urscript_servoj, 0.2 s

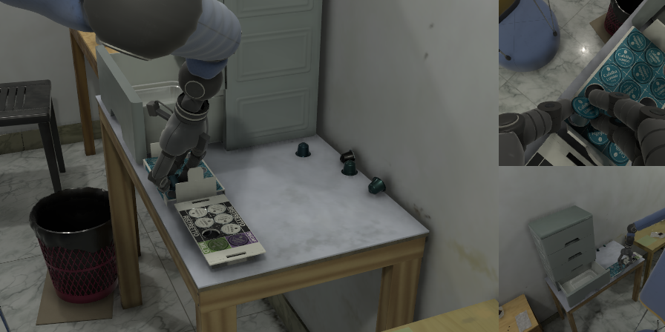R joints 74 55 -103 114 -55 0 109, 574 -200 49, -12 39 -91, 83 55 12, 19, tips 0 -22 176, 15 17 177, -15 22 178. Torso joints 788. Base. Camera 224 -1342 695, 37 81 -46, 91 -42 0
servoj([1.2924, 0.9601, -1.7986, 1.9897, -0.9519, 0.0018, 1.9044])
rq_move(224)
set_thumb([0.000, -0.022, 0.176])
set_index([0.015, 0.017, 0.177])
set_middle([-0.015, 0.022, 0.178])
set_torso([0.788])
set_base([0.000, 0.000, 0.0000])

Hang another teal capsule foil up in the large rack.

servoj([1.2889, 0.9590, -1.7989, 1.9872, -0.9496, -0.0003, 1.9025])
rq_move(248)
set_thumb([0.000, -0.018, 0.175])
set_middle([-0.015, 0.018, 0.177])
set_base([0.000, 0.000, -0.0001])
